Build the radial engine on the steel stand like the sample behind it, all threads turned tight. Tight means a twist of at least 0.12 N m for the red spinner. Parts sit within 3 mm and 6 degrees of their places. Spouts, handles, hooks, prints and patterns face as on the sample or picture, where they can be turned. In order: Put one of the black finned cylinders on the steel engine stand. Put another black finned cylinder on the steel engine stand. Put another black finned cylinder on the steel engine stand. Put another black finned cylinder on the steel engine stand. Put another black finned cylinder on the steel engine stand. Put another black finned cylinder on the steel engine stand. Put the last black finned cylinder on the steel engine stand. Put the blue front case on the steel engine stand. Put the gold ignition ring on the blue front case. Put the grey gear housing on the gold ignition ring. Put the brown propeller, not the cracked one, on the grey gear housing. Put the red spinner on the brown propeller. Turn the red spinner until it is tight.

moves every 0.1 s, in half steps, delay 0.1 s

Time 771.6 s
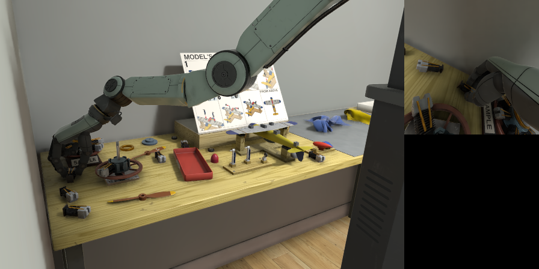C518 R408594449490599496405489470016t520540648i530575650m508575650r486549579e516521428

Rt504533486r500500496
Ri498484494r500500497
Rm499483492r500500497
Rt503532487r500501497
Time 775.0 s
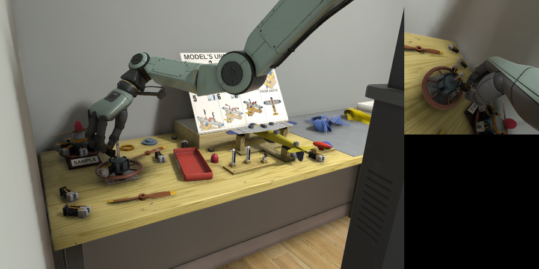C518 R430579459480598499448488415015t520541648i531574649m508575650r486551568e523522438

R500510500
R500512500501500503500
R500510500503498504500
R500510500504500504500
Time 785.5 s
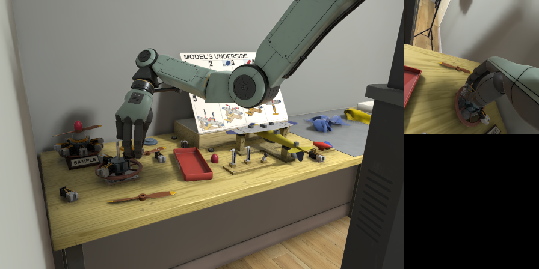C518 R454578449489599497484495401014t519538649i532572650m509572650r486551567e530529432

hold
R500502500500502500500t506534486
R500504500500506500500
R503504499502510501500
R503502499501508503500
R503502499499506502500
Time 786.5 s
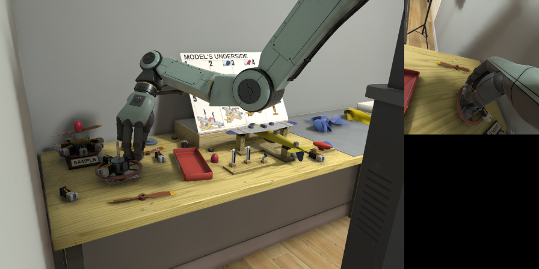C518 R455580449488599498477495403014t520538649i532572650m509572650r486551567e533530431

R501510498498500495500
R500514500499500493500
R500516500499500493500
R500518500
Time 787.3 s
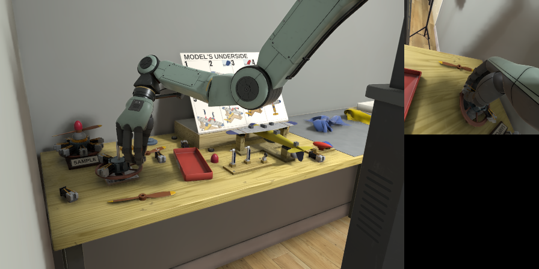C518 R455583449492600498477496403014t520538649i532572650m509572649r486551567e531529431

R496524503
R496524503
R496524503t504535486i497483493
R495528502
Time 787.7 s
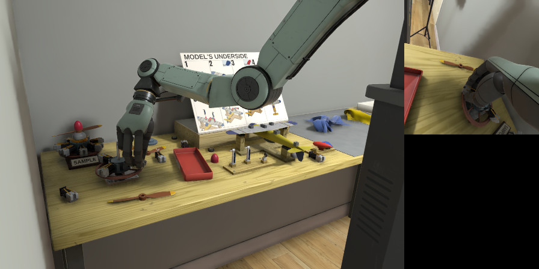C518 R456585449492600498477496403015t519537649i530571650m509572648r486551567e531529431

R496528503499502502500
R499528502500502509500
R499524502501502512500
R497520501502502510500
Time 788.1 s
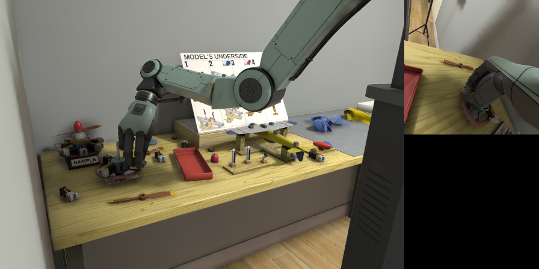C518 R456586449489599498477496403015t519537649i530571650m509572648r486551567e533531431

R496514503501500507500
R496512503501500503500
R495512502500502500500
hold
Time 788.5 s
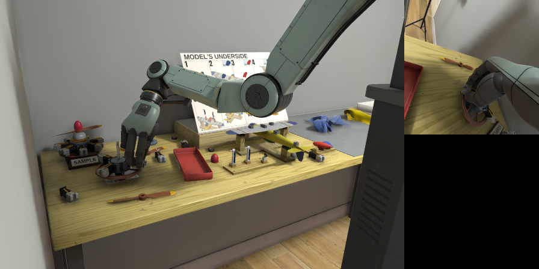C518 R456585449481598499478495403015t519538649i530571650m509572649r486551567e537533429

hold
R495506502
R496500503500500500500
R497490501
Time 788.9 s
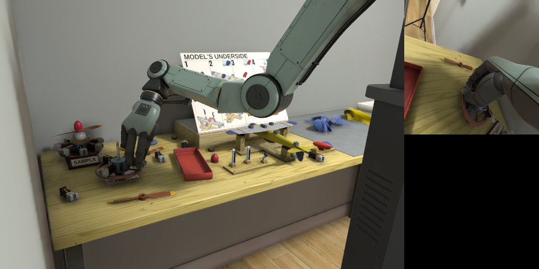C518 R456585449481598499477495403015t519538649i530571650m509572649r486551567e537533429

R497480501
R499478502
R499480502499500502500
R502488501
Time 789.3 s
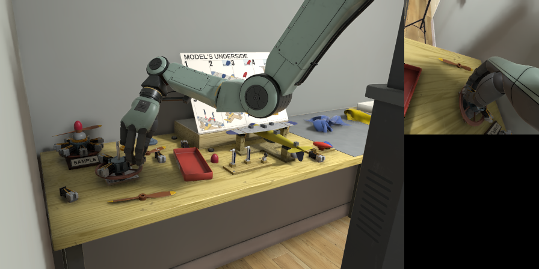C518 R456582449481598499478495403015t519538649i530572650m509572650r486551567e537533429

hold
hold
hold
hold
R503496499
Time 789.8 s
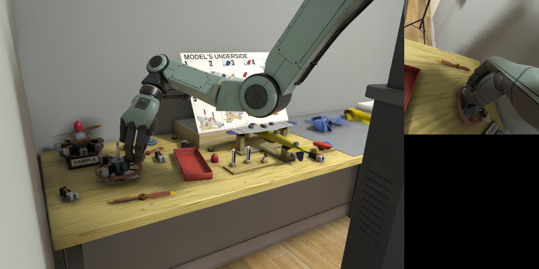C518 R455581449480598499478494403013t518538649i530572650m508570650r486551567e537533429

R502494501497502496500
R501492503494502495500
R501488503492502494500
R501486503490502493500
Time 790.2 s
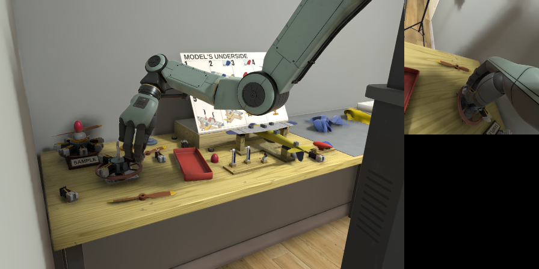C518 R455581449483598496477492403013t518538649i530572650m508570650r486551567e536532430

R501486503492502494500
R502492501496502496500
R501502498
R498508499
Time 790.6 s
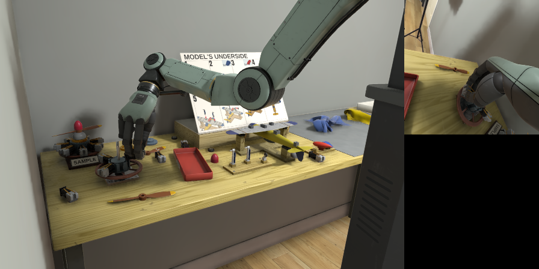C518 R455578449487599491475488404013t518538649i530572650m508570649r486551567e533530433

R500510500499500497500
R502510501
R502510501498500495500
R503512499499500493500
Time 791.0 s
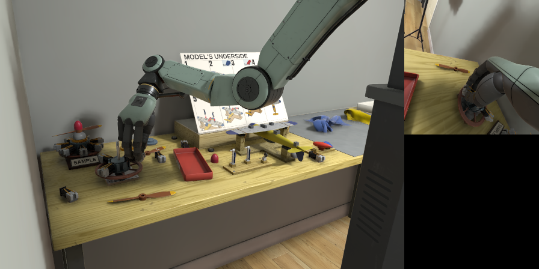C518 R455580449488599491474488404013t518538649i530572650m508570649r486551567e533530433

R503514499499500493500
R503516499499500493500
R503518499
R502520501
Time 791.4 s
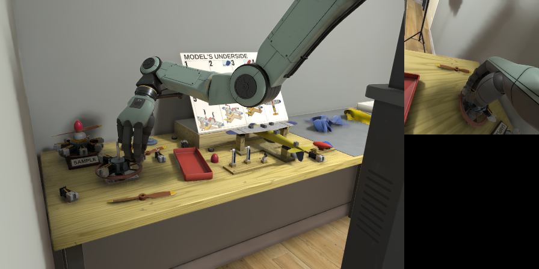C518 R455582449492599490474489404014t518538649i530572650m508570648r486551567e531528434

R502520501
R502522501
R501526503
R499528502
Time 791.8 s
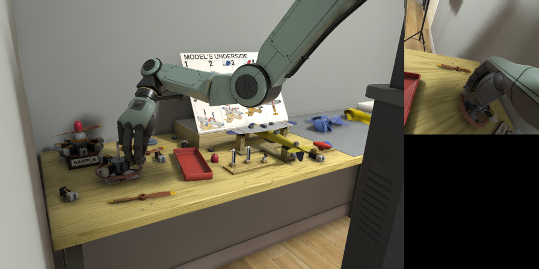C518 R456583449491599490475489404014t518539648i530572650m508571648r486551567e531529434

R499528502
R499526502
R499530502
R499532502499502497500
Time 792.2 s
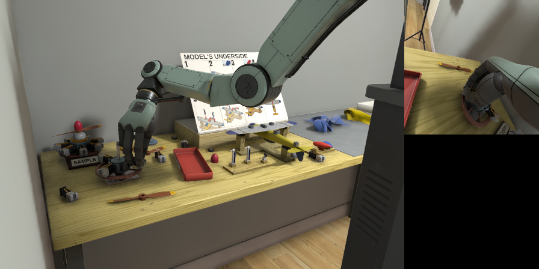C518 R456584449491599490475488404014t517539648i530572650m509571647r486551567e531528434

R500532500501502503500
R495504502501500498500
hold
R495508502498500495500
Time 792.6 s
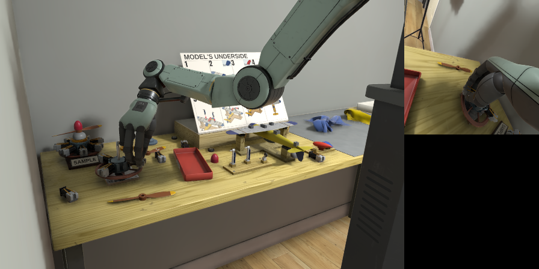C518 R456583449489599490475488404014t518539648i530572650m509571648r486551567e532529433

hold
hold
hold
R497502501500500500500
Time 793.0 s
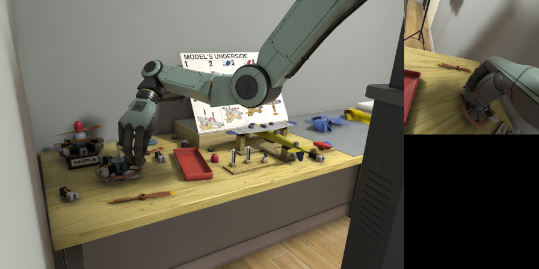C518 R456584449490599490475488404014t518539648i530572650m509571648r486551567e532529434

hold
hold
hold
R500500500500500500500
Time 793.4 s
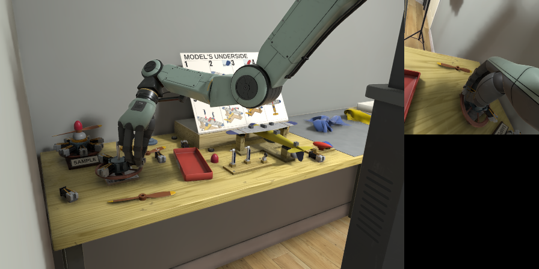C518 R455583449490599490476487404014t518539648i530572650m509570649r486551567e532529434

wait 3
Rt504534486i498482493m498485493
Rt502518495i499491497m499492497
Rt501500500i499500500m501500500
Rt500499500i500501500m501500500
Rm500501500
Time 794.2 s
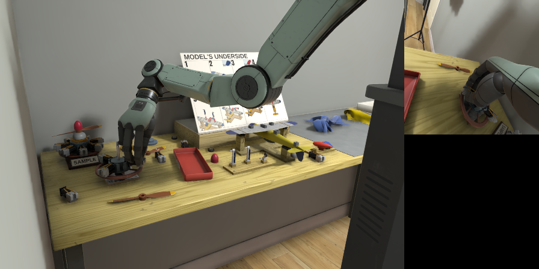C518 R455583449489599490476487404015t518537649i530573650m508571649r486551567e532529433

Rt500500499i500501500m500501500
Rm500501500
Rt500496500i499505500m500505500r500500501
Rt501495500i500505499m500508500r500498506
Rt501497500m500508500r500499506
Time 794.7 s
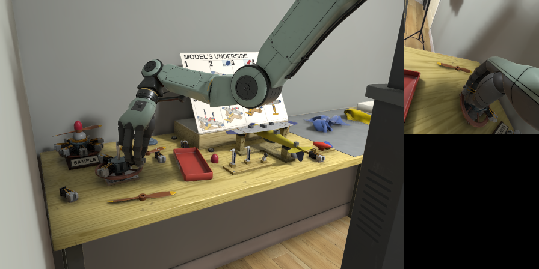C518 R455583449489599490476487404021t518535648i530576651m509574649r486551567e532529434

Rt501500500i501501500m500503501r500499507
Ri501500500r500499506
Rr500499505
R499498502r500499503
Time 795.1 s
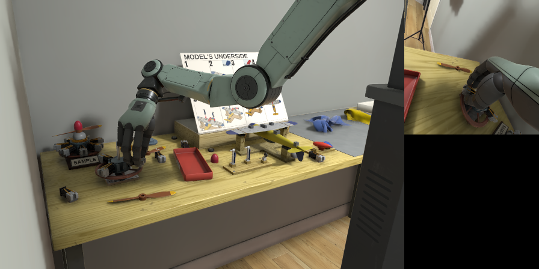C518 R455583449490599490476487404028t519532648i530580650m509580650r486549576e532529433

R499494502501502498500
R497486501498506499500r500500501
R494480499496512503500
R491478500496520504500
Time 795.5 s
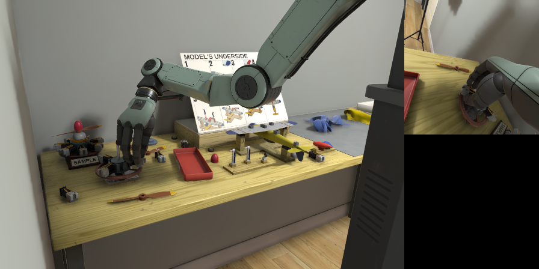C518 R455582449490599490474488404028t519533648i531579650m509580650r486548579e532529434

R487480498492526507500
R483484498489530508500
R479488498490532506500
R476490499488534505500
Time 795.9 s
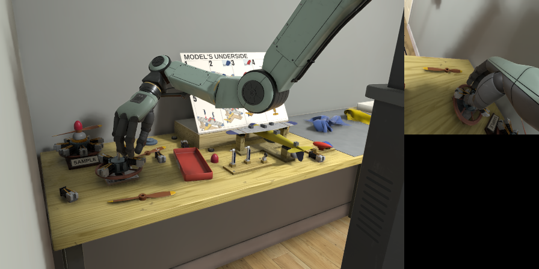C518 R452577449483598487457480412028t519533648i531579650m509580650r486549580e537532432

R477494497487532507500
R476498499487532507500
R479500498486532506500
R483500498488528505500
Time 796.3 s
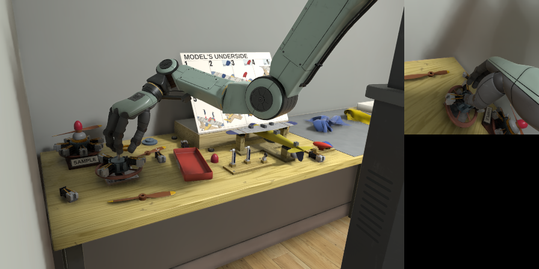C518 R446576448476595483437471428028t519533648i531579650m509580650r486549580e541535429

R489504499491524504500
R492504498491518504500
R494504499494510504500
hold
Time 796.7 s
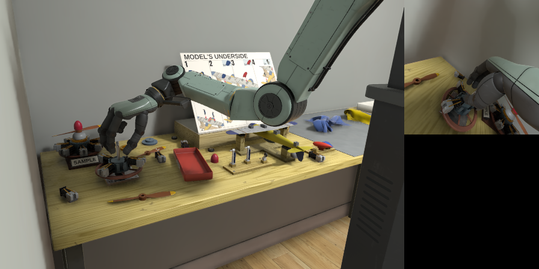C518 R443576448470593480427464442028t519533648i531579650m509580650r486549580e545538426

R498502499500502500500
hold
hold
hold
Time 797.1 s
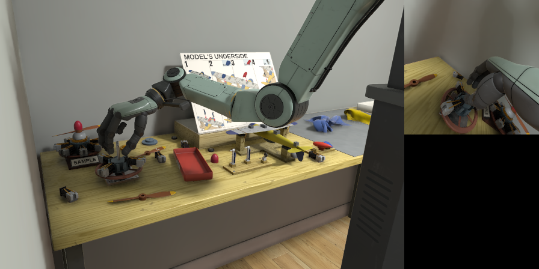C518 R442577448468593480425462445028t519533648i531579650m509580650r486549580e546538425

hold
R502502501
R502506501
R502508501
R502508501
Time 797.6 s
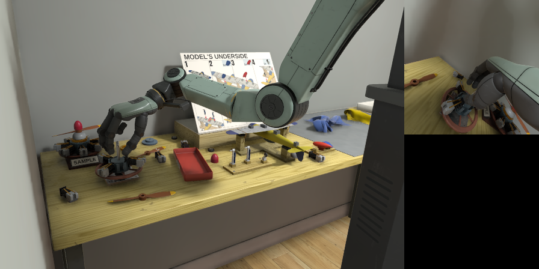C518 R442577448468593480425462445027t519533648i531579650m509580650r486549580e546538425

R502512501498500499500
R501516498t500498501
R501518498
R501518498t500494502
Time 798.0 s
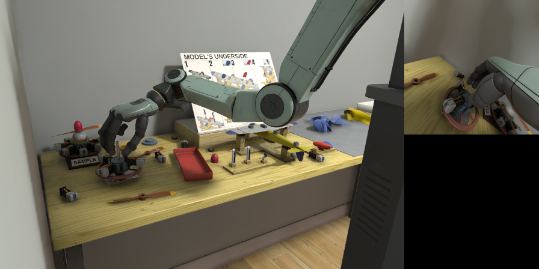C518 R443578448468593479425462445023t519537647i531579650m509580650r486549580e546538425

R503520499t500491502
R503524499498500499500t500489503
R501526498t500487503
R499528497t501484504
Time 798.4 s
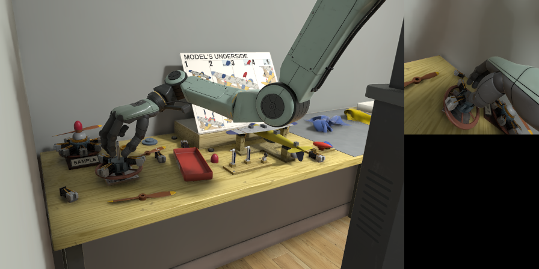C518 R443579449468593479425462445018t519542647i531579650m509580650r486549580e546538426

R500530496t501481504
R502532496t500478504
R504528497t501475505
Rt501472505
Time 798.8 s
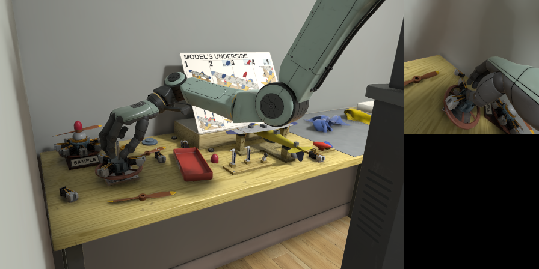C518 R443580449468592479425462445015t519545646i531579650m509580650r486549580e546538426

R504514497t502471504
R504504497t502470504
R501492498t503469503
R503482499t504471503
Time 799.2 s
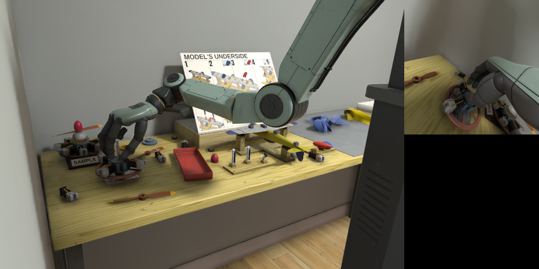C518 R442580448468593479425462445022t518539648i531579650m509580650r486549580e546538425

R503482499t505475502
R503488499498500499500t504484501
R498492499498500499500t499512499
Rt498521498
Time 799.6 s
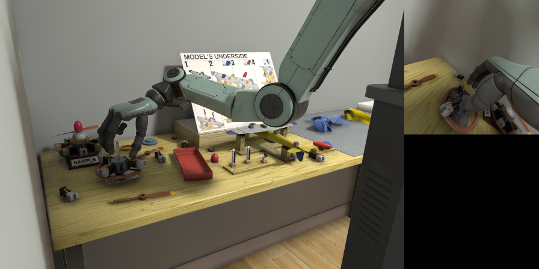C518 R442577448469593478425462446050t522510651i531579650m509580650r486549580e546538426

Rt498519498
Rt499510499
hold
hold
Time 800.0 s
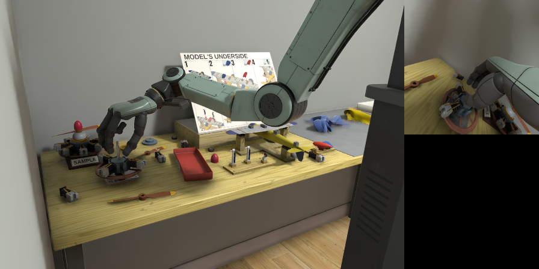C518 R442576448469593478425462446029t520531649i531579650m509580650r486549580e545538426

hold
R500502500
R502504501
R502508501
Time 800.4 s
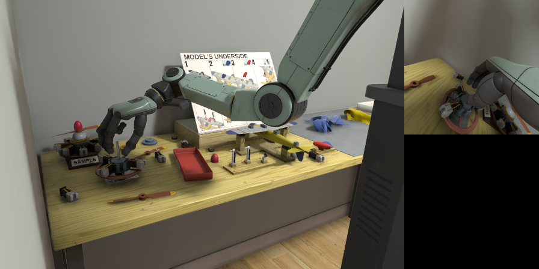C518 R442577448469593478425462446028t520533649i531579650m509580650r486549580e545538426

R502510501
R502510501
R502510501
R502510501
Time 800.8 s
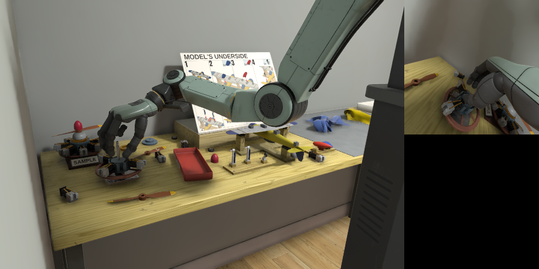C518 R442579448469593478425462446027t520533649i531579650m509580650r486549580e545538426

R502510501
R501514498
R501516498
R501520498t499497500
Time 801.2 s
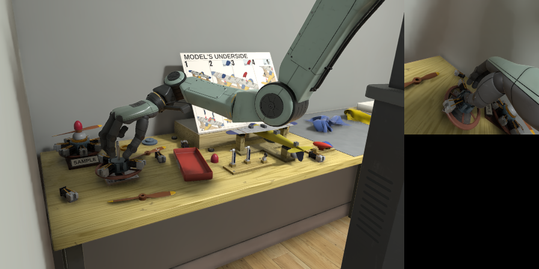C518 R443579448469593478425462446024t520536648i531579650m509580650r486549580e546538426

R499522497t499495501
R499524497t499493501
R499526497t499491502
R499528497t499489503
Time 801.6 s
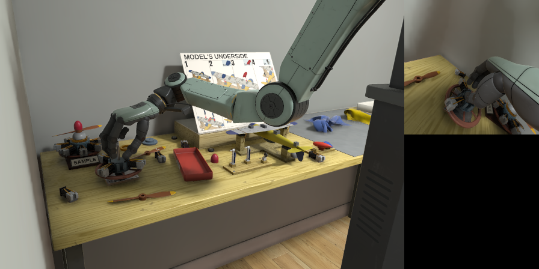C518 R444581449469593479425462446021t520540647i531579650m509580650r486549580e546538426

R497526496t499487503
R497524496t499486504
Rt499484504
R497518496t499483504
R496510496t498481504
